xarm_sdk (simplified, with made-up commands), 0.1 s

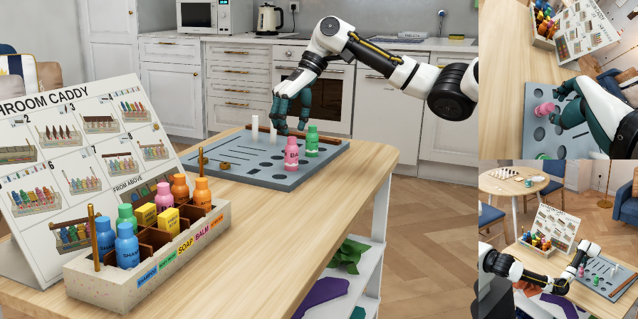R 530 -443 123, 0 0 -100, 74 67 0, 33, tips 14 23 124, 24 71 126, 7 71 126, -10 40 66, -21 39 60. Base. Camera 375 697 429, 23 -92 -32, -97 -24 -1
arm.set_servo_cartesian([529.7, -442.6, 123.4, -179.8, -0.2, 132.3])
arm.set_gripper_position(294)
arm.move_thumb(14.5, 22.7, 124.5)
arm.move_index(23.7, 70.9, 125.8)
arm.move_middle(6.8, 71.0, 125.5)
arm.move_ring(-9.7, 40.2, 66.3)
arm.move_little(-21.1, 39.5, 59.8)
base.move(0.0, 0.0, 0.0)

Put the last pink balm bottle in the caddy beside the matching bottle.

arm.set_servo_cartesian([529.9, -443.2, 116.5, -179.9, -0.2, 132.3])
arm.set_gripper_position(291)
arm.move_thumb(14.6, 22.7, 124.5)
arm.move_index(23.7, 71.0, 125.8)
arm.move_middle(6.8, 71.1, 125.5)
arm.move_ring(-9.7, 40.2, 65.6)
arm.move_little(-20.9, 39.5, 59.9)
base.move(0.0, 0.1, 0.0)
